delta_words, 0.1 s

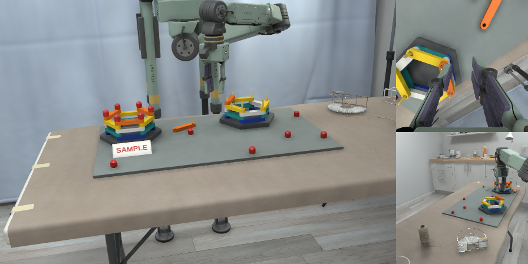R 43 339 1303, 0 100 0, -87 0 49, 33. Base. Camera 470, -2 36 93, 100 4 0

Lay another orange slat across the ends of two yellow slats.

R left 43 down 21 near 23 cw 9 B500500500
